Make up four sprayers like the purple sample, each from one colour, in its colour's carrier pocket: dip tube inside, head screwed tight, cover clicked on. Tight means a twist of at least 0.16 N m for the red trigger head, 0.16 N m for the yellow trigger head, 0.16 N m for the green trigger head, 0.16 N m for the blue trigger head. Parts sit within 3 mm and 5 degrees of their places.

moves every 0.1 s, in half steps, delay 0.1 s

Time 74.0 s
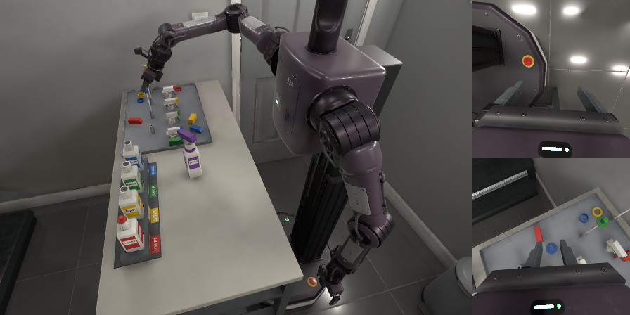C544 R393651529445583509516499599027e503578538 L596797355501600500519500402110e590653345

R504498499
hold
hold
hold
R501472498
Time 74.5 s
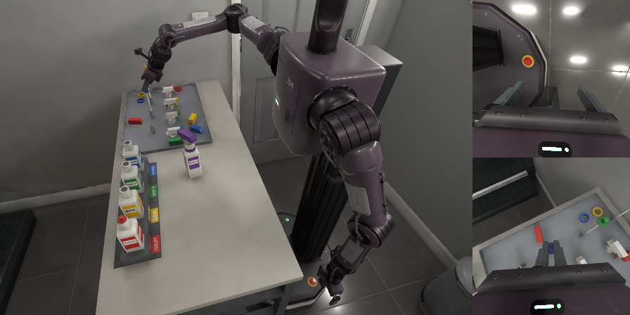C544 R393651529444583509516500599010e503578538 L596797355501600500519500402110e590653345

R503444497
R505422495
R505416488500498500500
R504420464498496500500
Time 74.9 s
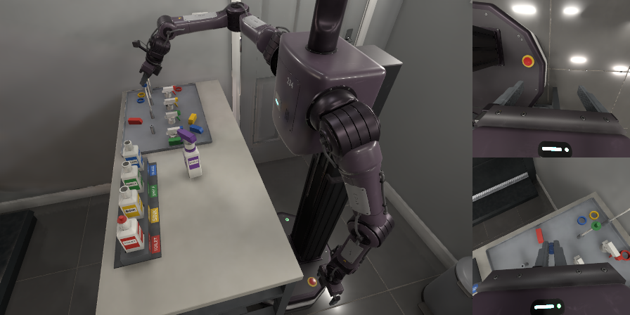C544 R394641529444583509516500599010e504577538 L596797355501600500519500402110e590653345

R505432437500494500500
R509444409502490500500
R512452390500488500500
R512456382500486500500e471470474
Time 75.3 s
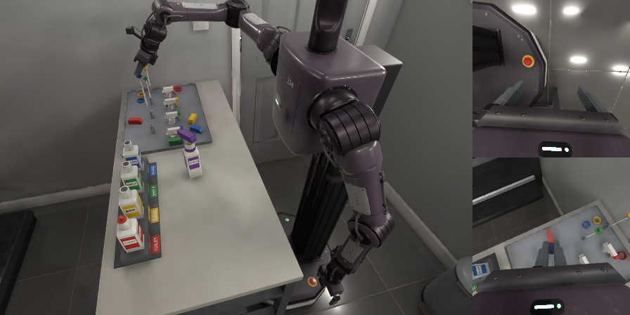C544 R394626516444582506511500599010e502572536 L596797355501600500519500402110e590653345

R512460380500482500500e470466470
R511462378500480498500e469466466
R513460377500478500500e468468463
R514462379500478500500e467468459
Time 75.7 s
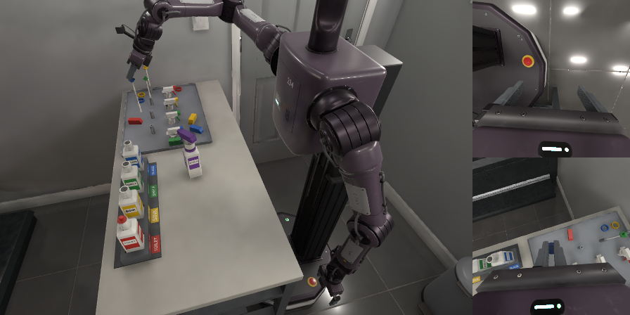C544 R396617489444583499498500600010e496565530 L596797355501600500519500402110e590653345

R514460379498480500500e466468453
R513460377498482500500e464468447
R514462379500482500500e464468439
R513464384500486500500e467468434
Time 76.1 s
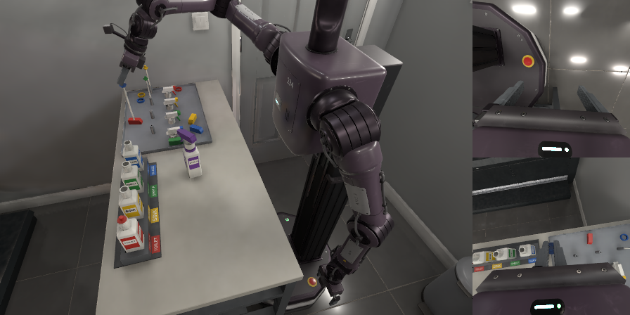C544 R398609462444583490482500598010e488558520 L596797355501600500519500402110e590653345

R512468390500490500500e471470433
R512482406500492500500
R509500428498494500500
R505520460
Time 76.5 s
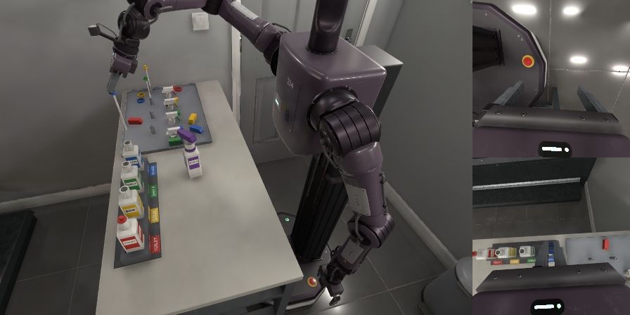C544 R400603438446583486474499596010e482552506 L596797355501600501519500402110e590653345

R503530487500498500500
R502520501
R503506503
hold
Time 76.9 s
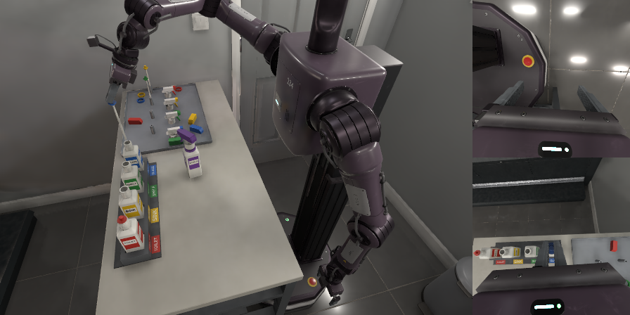C544 R400608432446583484472500596010e479553503 L596797355501600501519500402110e590653345

hold
hold
hold
R500500502
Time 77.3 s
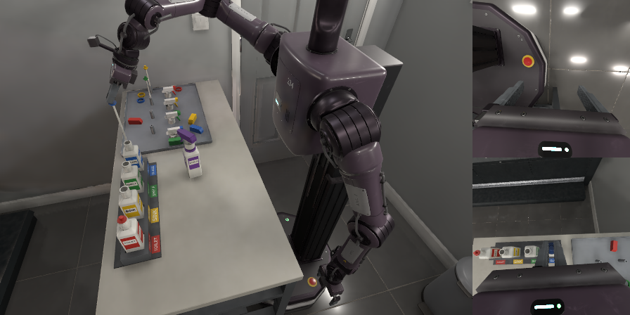C544 R400608432446583484472500596010e479553503 L596797355501600501519500402110e590653345

R501500504
hold
hold
hold
R504506499500500502500
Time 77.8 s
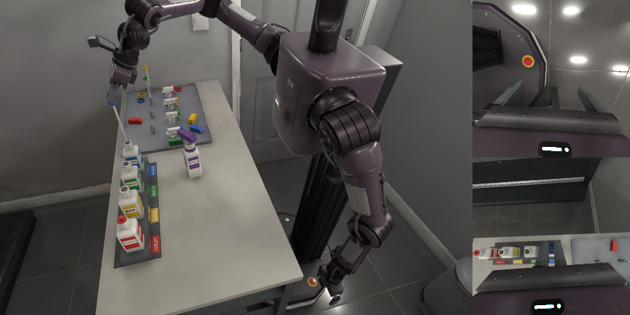C544 R400608433446583484472500596010e479554504 L596797355501600501519500402110e590653345

R504516499
R504526499
R502536500
R502556501
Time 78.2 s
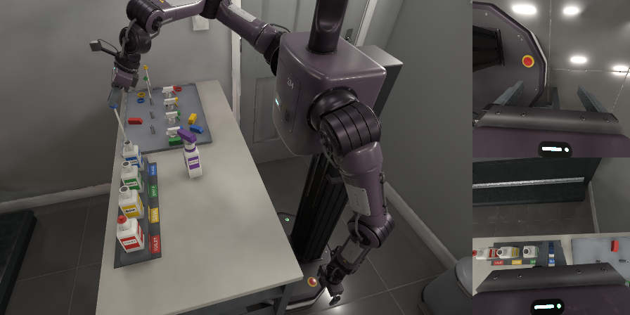C544 R400613432446582485472499596010e479556504 L596797355501600501519500402110e590653345

R502572501
R502584501e489532505
R502590501e487532499
R504582499e490532500
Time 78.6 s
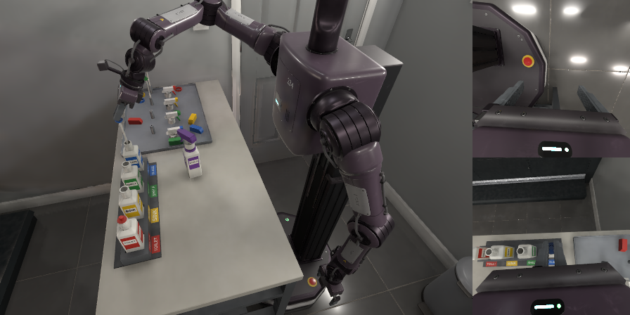C544 R400627432446583485472499596010e477561505 L596797355501600500519500402110e590653345

R504572499e489530498
R502554501
R502540501
R502528501
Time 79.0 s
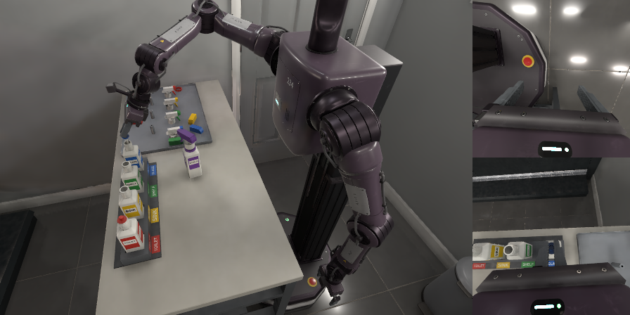C544 R400644432446583485472499596010e475567505 L596797355501600500519500402110e590653345

R502520501
R502512500
R502508500
hold
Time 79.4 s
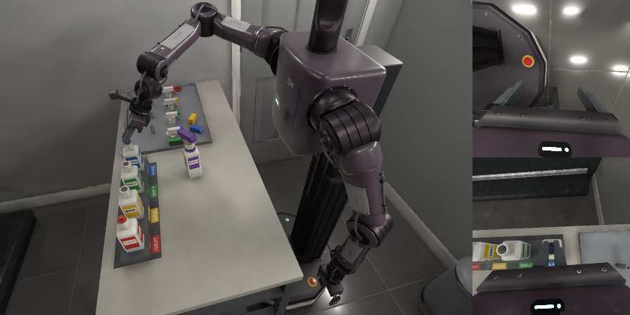C544 R400649432445582485472500596010e474570505 L596797355501600501519500402110e590653345

hold
hold
R502500501500500500518
hold
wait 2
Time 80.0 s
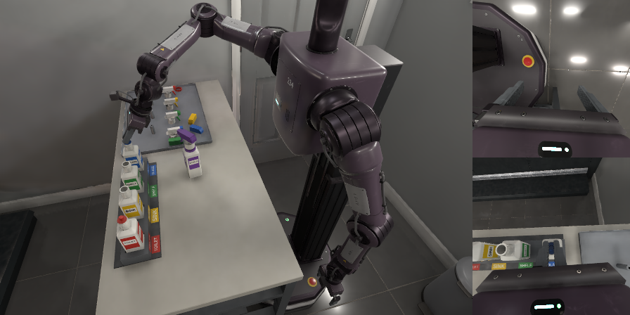C544 R400649432446582485472500596012e474570505 L596797355501600501519500402110e590653345

hold
hold
hold
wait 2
R502474501
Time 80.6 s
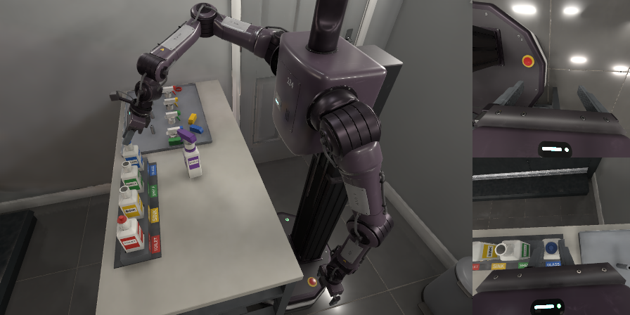C544 R400650432446583485472499596028e474570505 L596797355501600500519500402110e590653345

R502450508500502500508
R499446529500504500500
R494454553500506500500
R491470582498506500500
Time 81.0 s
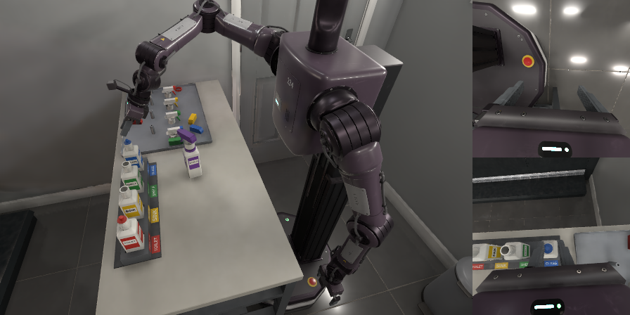C544 R400640437445582486474499597028e476567507 L596797355501600501519500402110e590653345

R487484608500508500500e540500560
R484494621500512500500e541504558
R486498621500514500500e540512554
R487500623500518500500e539516548
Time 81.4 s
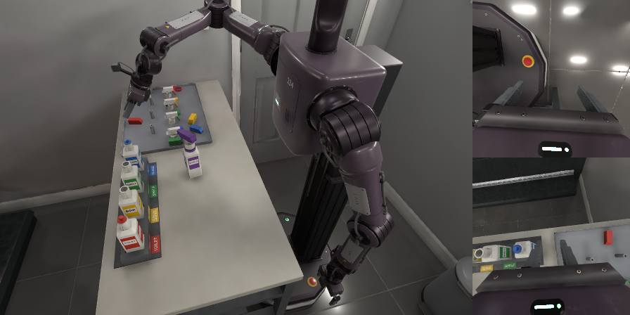C544 R397637461444582489482500598036e484567520 L596797355501600500519500402110e590653345

R485500623500520500500e537516542
R485500623500522500500e533516535
R487500623500522500500e532510529
R487500623502522500500e527514524
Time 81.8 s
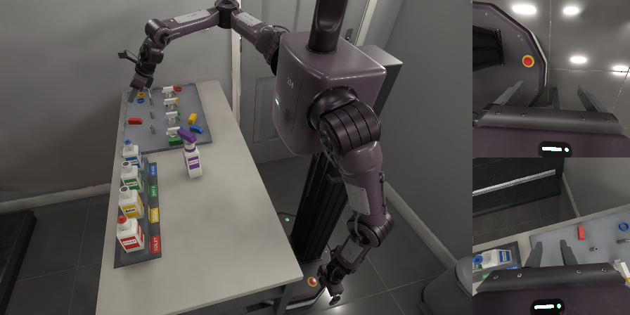C544 R394638489444583498497501600036e493571530 L596797355501600500519500402110e590653345

R486498621502524500500e523512519
R488500620500522500500e518508514
R487498623500520502500
R487498623500520502500
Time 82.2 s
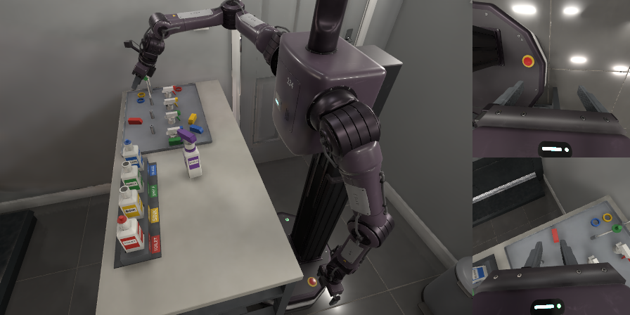C544 R391638516444583507514500599036e499573535 L596797355501600500519500402110e590653345

R486498621500518500500
R488498618502514500500
R487500616502512500500
R490508603500510502500
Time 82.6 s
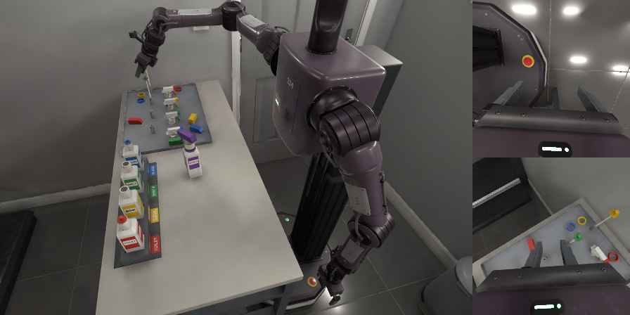C544 R387639547446583515527500596036e499575535 L596797355501600500519500402110e590653344

R492516584500506502500e483500488
R497524554502504500500
R498526525502504501500
R502518508
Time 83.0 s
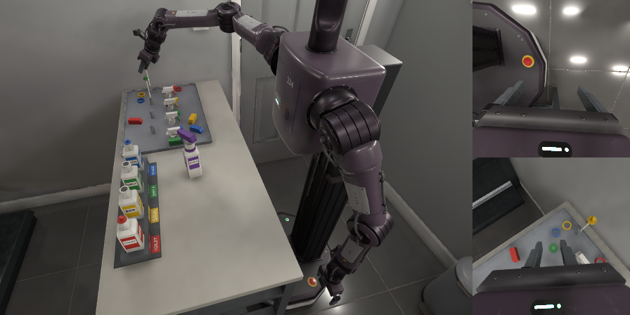C544 R386644561446583517531500595036e496576533 L596797355501600500519500402110e590653345

hold
R503496497500500500500
R503498497
R503500497
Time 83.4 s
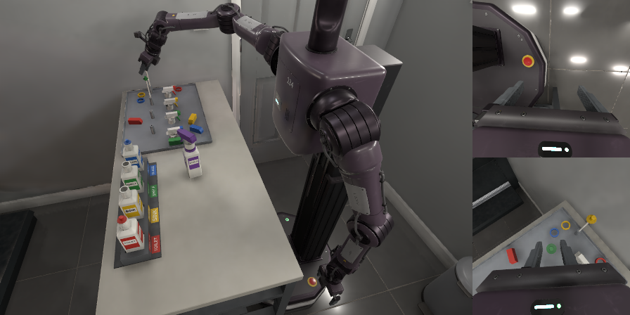C544 R386645561446582518531500595036e496577533 L596797355501600500519500402110e590653345

R501508498
R501518498
R501522498
R503522497500500500464
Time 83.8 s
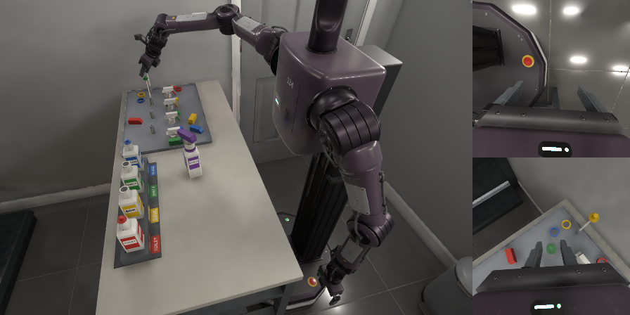C544 R386649561446583518531500595036e495578533 L596797355501600500519500402110e590653345

R503514497
R503506497
hold
hold
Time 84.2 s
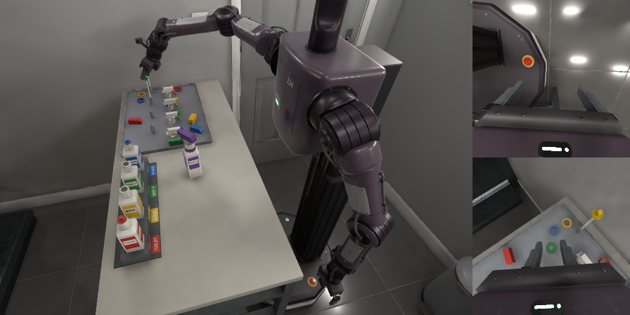C544 R386652561446583518531500595036e495579533 L596797355501600500519500402110e590653345

hold
hold
hold
hold
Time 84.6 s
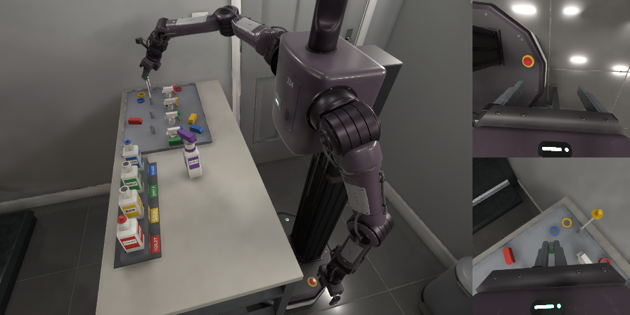C544 R386652561446583518531500595010e495579533 L596797355501600500519500402110e590653345

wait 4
R503496495
hold
hold
hold
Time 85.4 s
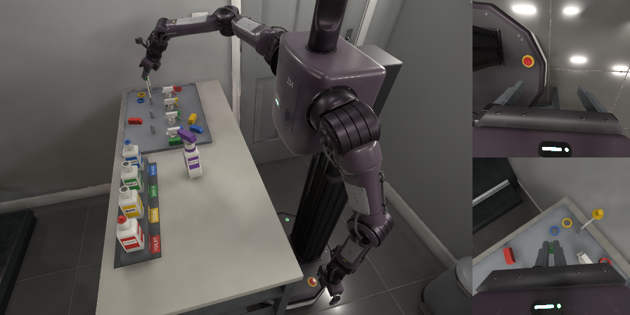C544 R386651560446583518531500595009e495579533 L596797355501600500519500402110e590653345

R503470497
R503442497
R505422495
R505412486500498500500
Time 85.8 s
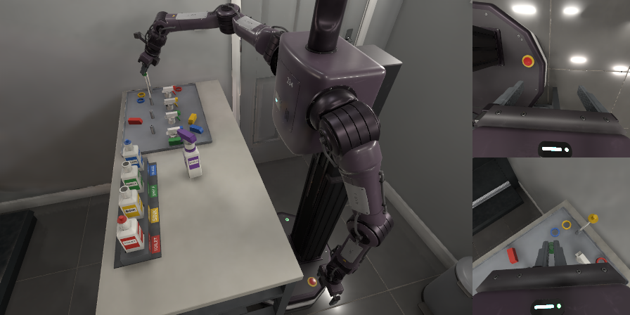C544 R386641560446582518531500595010e497576533 L596797355501600500519500402110e590653345

R509416461500494500500
R512426433500494500500
R515436410500492500500
R518444390500488500500e509478502
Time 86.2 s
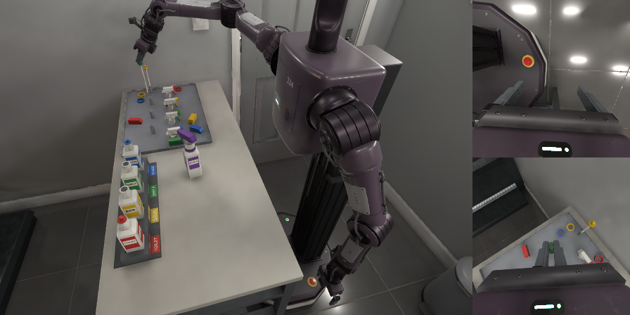C544 R388624547445582515526500597010e500571535 L596797355501600500519500402110e590653345

R518450380500486500500
R520452380500486498500
R520454380500482498500
R519454378500480500500
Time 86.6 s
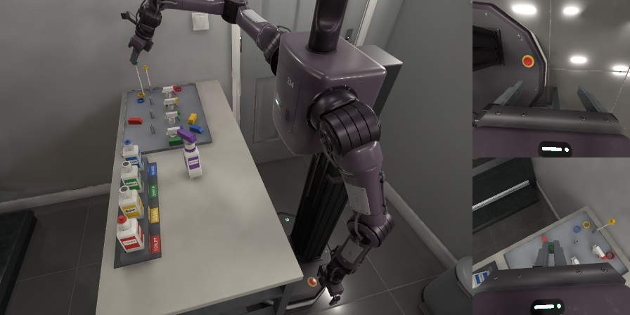C544 R391614520444582509514500599010e500567534 L596797355501600500519500402110e590653345

R519456378498478500500
R519456376498476500500e484470477
R521462375500476498500
R521466375500476500500
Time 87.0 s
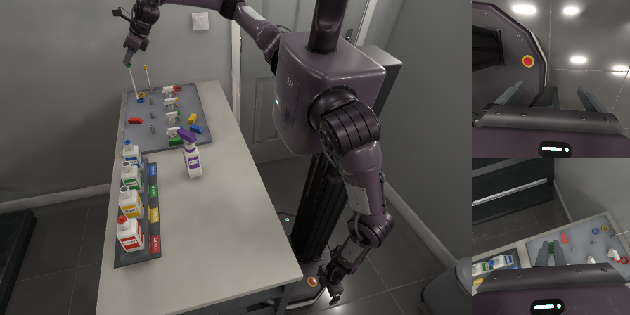C544 R394606497443582500499500600010e498563531 L596797355501600500519500402110e590653345

R520474373500474500500
R522478373500474500500
R522484373500476500500e473472457
R522488373500478500500e472472453
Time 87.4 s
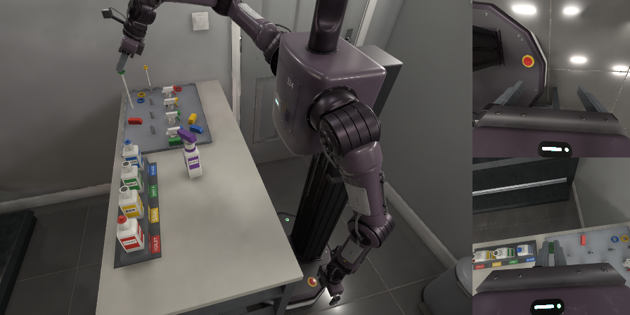C544 R398600469444582489480499598010e492558524 L596797355501600500519500402110e590653345

R522492373498478500500e469478448
R522496373498480500500e467480442
R522498373500484500500e467482434
R523498375500486500500e468482428
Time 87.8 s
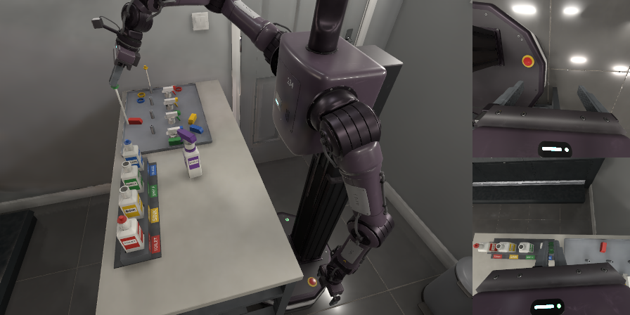C544 R402599436447583480464500593010e483551508 L596797355501600501519500402110e590653345

R521500377500488500500e471484423
R520502382498488500500e474488420
R518512399498492500500
R516524424500494500500
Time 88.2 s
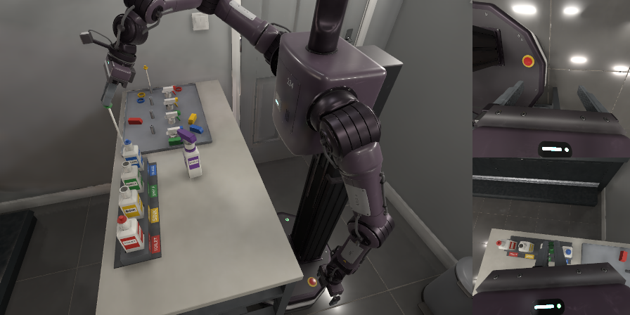C544 R406600413449583476457500590010e479548495 L596797355501600501519500402110e590653345

R510532458
R505534486498498500500
R502522501
R501506504
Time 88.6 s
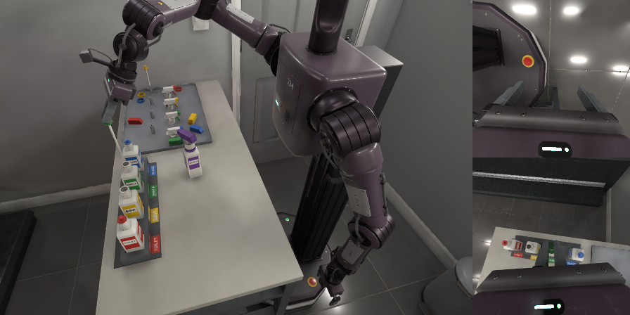C544 R407608404450583475455500589010e475551488 L596797355501600501519500402110e590653345

hold
hold
hold
hold
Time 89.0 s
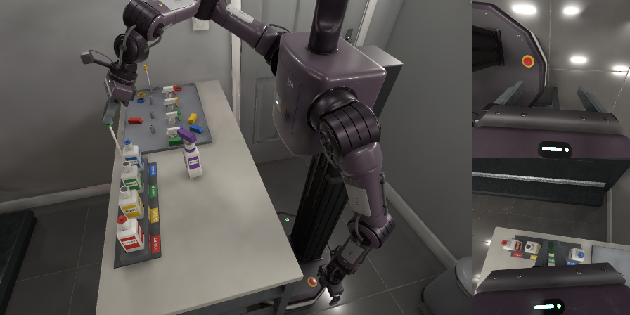C544 R407608404450583474455500589010e475551488 L596797355501600501519500402110e590653345

R501500506
hold
hold
hold
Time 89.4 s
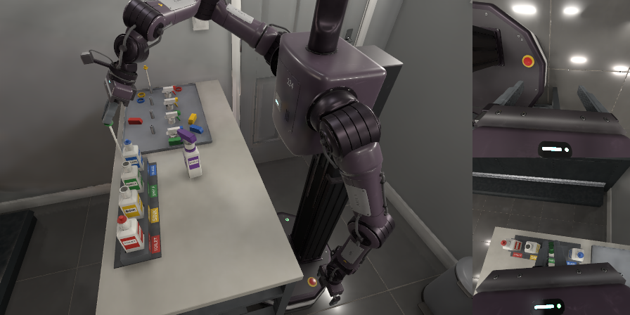C544 R407608405450583474455500589010e475551488 L596797355501600501519500402110e590653345

R501506504
R501518504500498498500
R503528503
R503538503
R502556501
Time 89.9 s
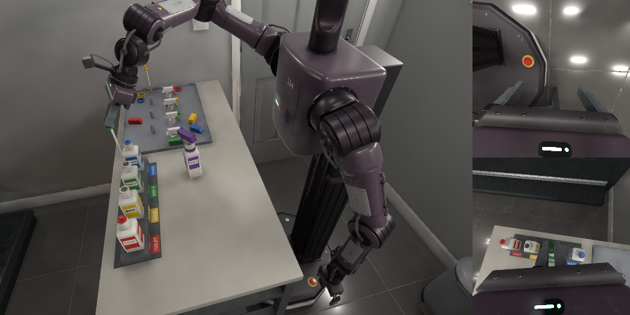C544 R407613405451583474454501589010e474554489 L596797355501600501519500402110e590653345

R502570501
R502582501e486532501
R502588501e488532501
R502584501
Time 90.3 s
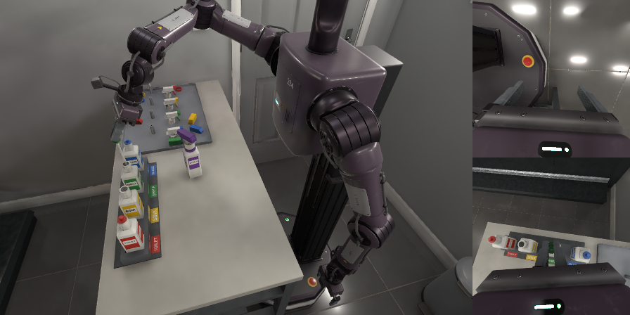C544 R407627405451583474454501589010e472559490 L596797355501600500519500402110e590653345

R502572501
R502554501
R502542501
R502528501
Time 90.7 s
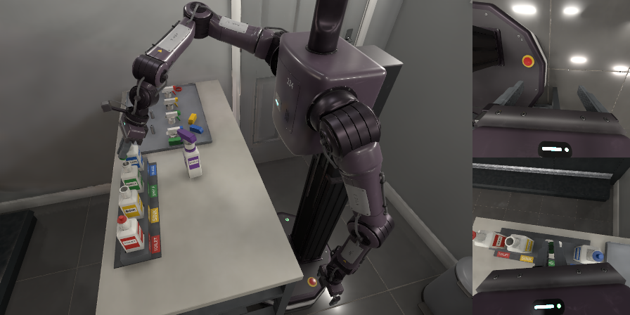C544 R407645405451583474454501589010e469568489 L596797355501600501519500402110e590653345

R502518501
R502512501
R502508501
R502504501
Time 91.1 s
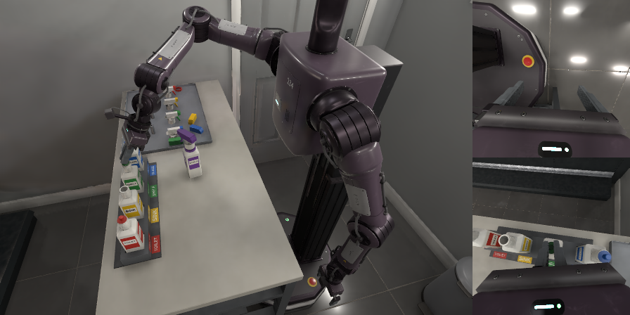C544 R407649405451583474454501589010e469569489 L596797355501600501519500402110e590653345

hold
hold
R502500501500500500518
hold
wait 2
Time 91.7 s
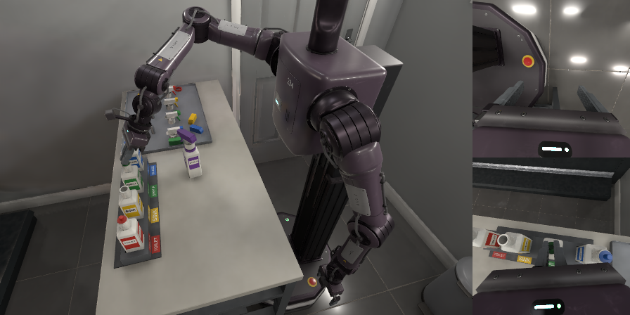C544 R407650405451583474454501589010e469569489 L596797355501600501519500402110e590653345

hold
hold
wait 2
R500478502
R500458502502500501500
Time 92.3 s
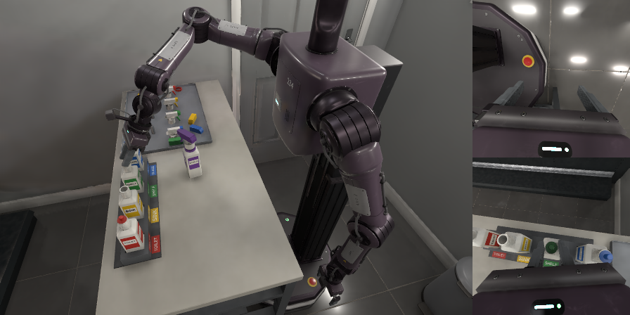C544 R407650405451583474454501589028e469569489 L596797355501600501519500402110e590653345

R502454501
R504460501500500500500
R502474501
hold
